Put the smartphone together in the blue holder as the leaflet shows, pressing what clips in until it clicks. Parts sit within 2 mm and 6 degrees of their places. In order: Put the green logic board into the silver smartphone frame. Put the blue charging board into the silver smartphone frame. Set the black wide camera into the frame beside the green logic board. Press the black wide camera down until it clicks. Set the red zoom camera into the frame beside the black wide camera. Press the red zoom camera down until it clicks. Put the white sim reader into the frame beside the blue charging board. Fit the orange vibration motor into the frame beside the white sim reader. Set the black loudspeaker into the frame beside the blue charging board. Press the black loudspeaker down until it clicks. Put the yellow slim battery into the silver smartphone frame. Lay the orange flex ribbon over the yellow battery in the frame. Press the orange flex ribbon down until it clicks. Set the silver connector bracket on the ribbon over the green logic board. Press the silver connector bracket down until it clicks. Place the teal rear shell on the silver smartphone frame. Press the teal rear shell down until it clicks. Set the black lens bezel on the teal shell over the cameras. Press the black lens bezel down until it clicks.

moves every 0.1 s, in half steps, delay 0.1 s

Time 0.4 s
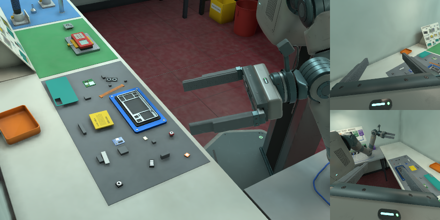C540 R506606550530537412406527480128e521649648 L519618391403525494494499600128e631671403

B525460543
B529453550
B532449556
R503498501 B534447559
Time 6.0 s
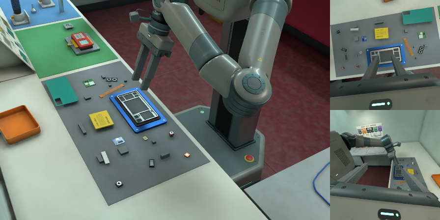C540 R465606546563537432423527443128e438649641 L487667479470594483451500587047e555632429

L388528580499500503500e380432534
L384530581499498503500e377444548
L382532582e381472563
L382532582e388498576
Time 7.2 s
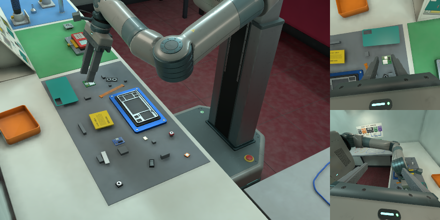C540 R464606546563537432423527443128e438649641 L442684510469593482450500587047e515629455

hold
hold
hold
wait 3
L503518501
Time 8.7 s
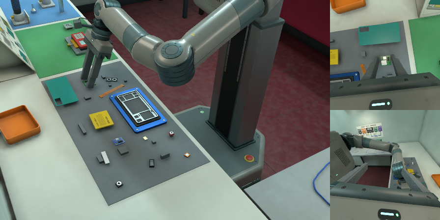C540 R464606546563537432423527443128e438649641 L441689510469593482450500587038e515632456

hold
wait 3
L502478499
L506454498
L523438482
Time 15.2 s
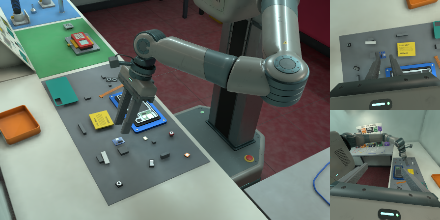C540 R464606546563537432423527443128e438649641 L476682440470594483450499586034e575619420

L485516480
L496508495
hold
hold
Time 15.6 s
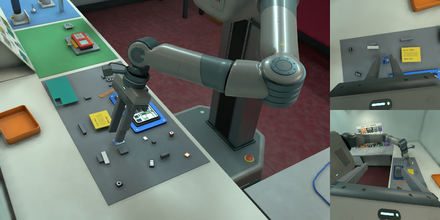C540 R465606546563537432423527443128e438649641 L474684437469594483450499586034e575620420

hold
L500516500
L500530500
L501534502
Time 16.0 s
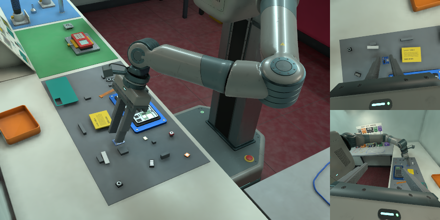C540 R465606546563537432423527443128e438649641 L474686437469594483449500586034e574621420

L503526501500498500500
hold
hold
hold
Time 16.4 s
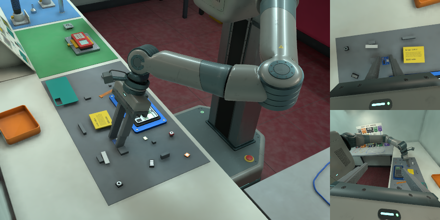C540 R465606546563537432423527443128e438649641 L474689437469594482449500586034e574622421

L501502502500500500489
hold
hold
hold
hold
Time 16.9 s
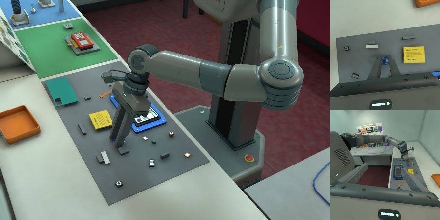C540 R465606546563537432423527443128e438649641 L474689437470594482449500586025e574622421

hold
L501476502
L501454508
L503440533
L507444566e475482502
L512460603500502500500e460494508
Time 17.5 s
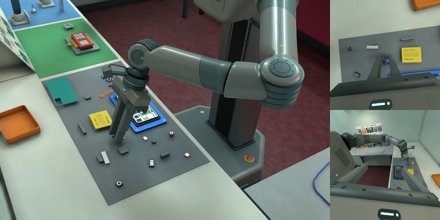C540 R464606546563537432423527443128e438649641 L474683440469594482449500586025e573620420

L512474627e446500511
L514486641
L514494646
L514500647
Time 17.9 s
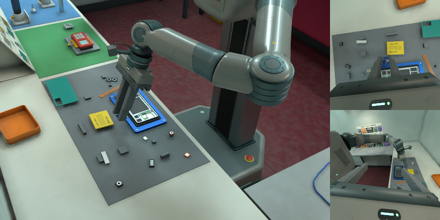C540 R464606546563537432423527443128e438649641 L476679460469593482449500586025e564621423

L515508643500502500500
L512516625
L510524599
L508522562
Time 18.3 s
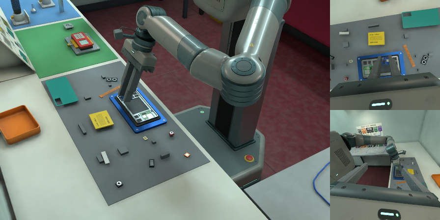C540 R464606546563537432423527443128e438649641 L477681482469593482450500587025e550627429

L506518532
hold
hold
L501500502
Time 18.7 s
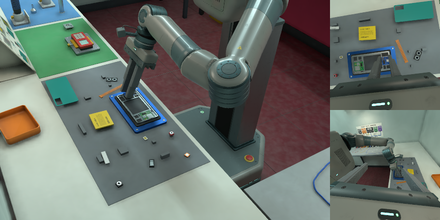C540 R464606546563537432423527443128e438649641 L478684487469593482450500587025e548629431

hold
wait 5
L502500499
L502502499
L503504501
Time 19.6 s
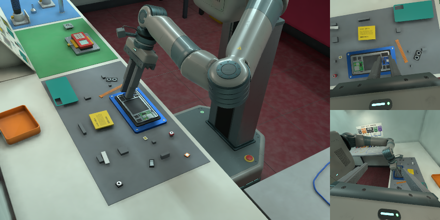C540 R464606546563537432423527443128e438649641 L478684487469593482450500587025e548630431

L501504502
L501502502500502500506
hold
hold
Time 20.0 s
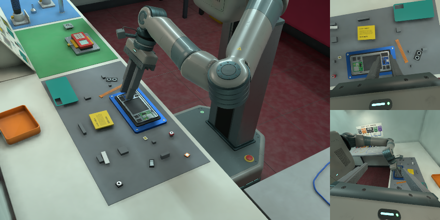C540 R464606546563537432423527443128e438649641 L478685487469593483451500587031e548630431

hold
L503498501500500500469
hold
L500498500
hold
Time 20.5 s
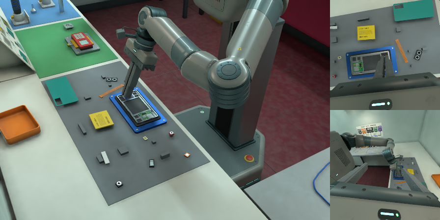C540 R464606546563537432423527443128e438649641 L478685487469593483451500587000e548630431

hold
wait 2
L503502501
L503504501
L503508501
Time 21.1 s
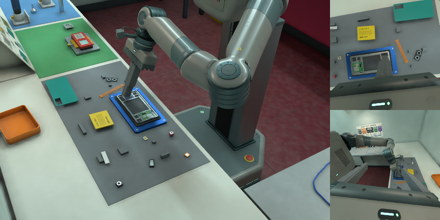C540 R464606546563537432423527443128e438649641 L478685487469593483451500587000e548630431

L502506499
L502504499
hold
hold
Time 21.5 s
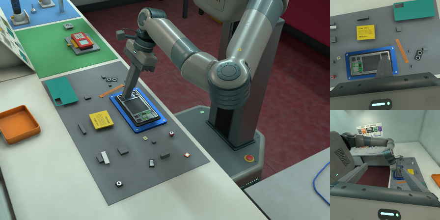C540 R464606546563537432423527443128e438649641 L478686487469593483451500587000e548631431

L503490501e494488500
L503478497
L502464473500498500500
L501458444500496500523
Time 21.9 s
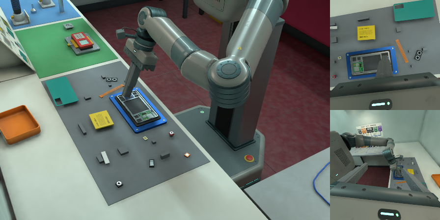C540 R464606546563537432423527443128e438649641 L478683486469594483451500587000e549628430

L502462409500494500500
L501470385500494500500
L501478370498494501500
L502484366499494503500
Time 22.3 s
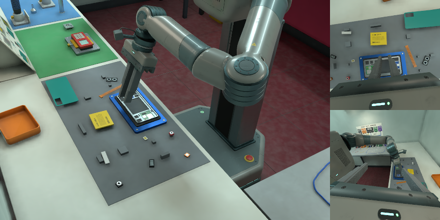C540 R464606546563537432423527443128e438649641 L478678470470594482448500585023e559623424

L503488363499492503500e581468471
L503490363499492503500
L503492363499492503500
L503496363
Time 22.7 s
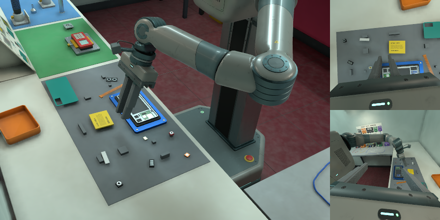C540 R464606546563537432423527443128e438649641 L478677447470593480445500583023e573618420

L503498363498494501500
L503500363496492502500
L503504365496492502500
L502506366497492503500
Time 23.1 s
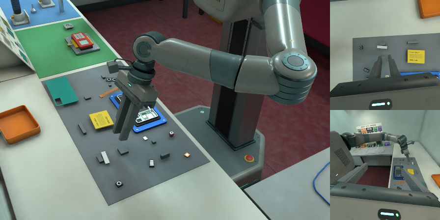C540 R464606546563537432423527443128e438649641 L478677425470593479441500581023e580616418

L502510366499494503500
L501516370499494503500e508496499
L503524391498494501500
L504528414
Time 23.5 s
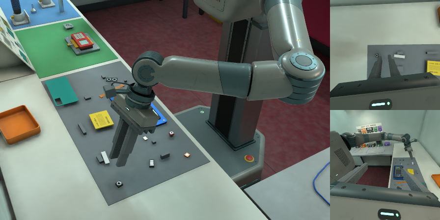C540 R465606546563537432423527443128e438648641 L478680404470593478439499579023e583615418

L503524449
L501516476498498501500
L500508494
hold
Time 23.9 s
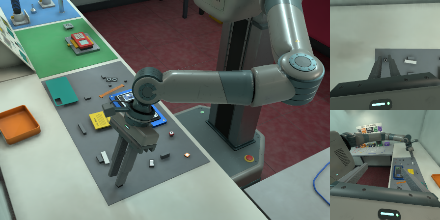C540 R465606546563537432423527443128e438649641 L478684397470593477438500578023e583616418

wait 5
L502496504
hold
hold
L501496502
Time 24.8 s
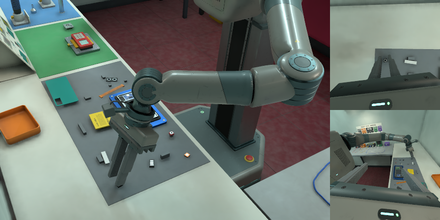C540 R465606546563537432423527443128e438649641 L478684397470593476438500578023e583616418

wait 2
L501512502
L500524500500502500500
L502526499
L502518499
